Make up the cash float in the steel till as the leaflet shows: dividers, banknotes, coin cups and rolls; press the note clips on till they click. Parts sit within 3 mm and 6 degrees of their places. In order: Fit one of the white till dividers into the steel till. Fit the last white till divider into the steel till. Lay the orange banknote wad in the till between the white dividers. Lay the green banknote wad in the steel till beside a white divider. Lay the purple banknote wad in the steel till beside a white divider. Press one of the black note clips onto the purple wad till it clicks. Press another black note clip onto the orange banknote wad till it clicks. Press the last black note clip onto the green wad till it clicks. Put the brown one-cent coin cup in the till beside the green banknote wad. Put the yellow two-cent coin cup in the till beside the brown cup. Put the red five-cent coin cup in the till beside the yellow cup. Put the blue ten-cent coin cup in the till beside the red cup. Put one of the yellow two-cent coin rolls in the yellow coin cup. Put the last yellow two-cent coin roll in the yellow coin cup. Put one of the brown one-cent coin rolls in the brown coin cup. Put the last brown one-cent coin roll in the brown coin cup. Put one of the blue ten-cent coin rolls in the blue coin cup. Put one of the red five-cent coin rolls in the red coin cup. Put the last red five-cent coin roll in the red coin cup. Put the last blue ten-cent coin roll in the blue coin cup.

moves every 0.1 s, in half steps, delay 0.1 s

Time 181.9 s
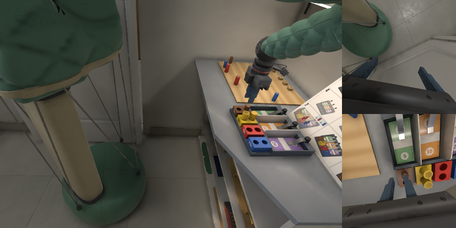C540 R589611415503600501513501401027e569495307 L342665478500600500422500563110e317565364

R515498611500476492500
R514502614502474491500
R512500614502474491500
R513498610502474491500
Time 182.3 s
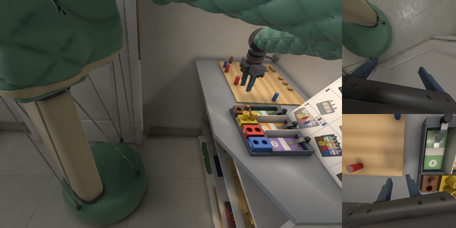C540 R593611439508600503532500405036e579513320 L342664478500600500422500563110e317565364

R511498610504474491500e537564574
R511498612504474491500
R512498614504474491500
R511502610504474491500
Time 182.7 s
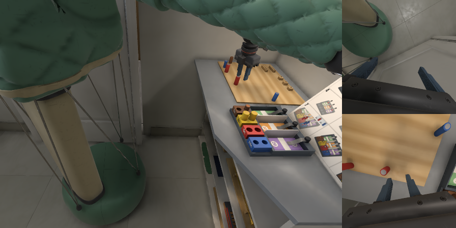C540 R596611463513599507550500414036e587528338 L342665478500600500422500563110e317565364

R511498610506474492500
R511498610506474492500
R511498610506476492500e519540582
R511496610506476492500
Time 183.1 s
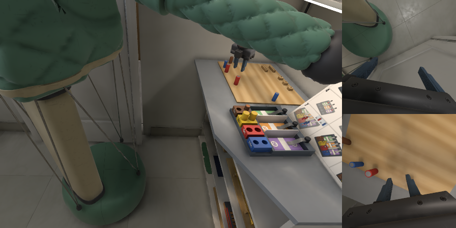C540 R598612484515598513564500423036e590537352 L342665478500600500422500563110e317565364

R509496613506474492500
R510498615506474492500
R509498613508474492500
R509496611509474494500e505522585
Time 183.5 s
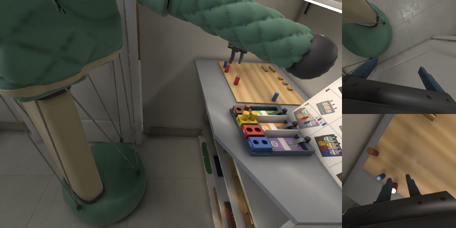C540 R602612512517596522579500439036e594546376 L342665478500600500422500563110e317565364

R509498603507476494500
R508496588507480494500
R504498573505482497500
R503496551505488497500
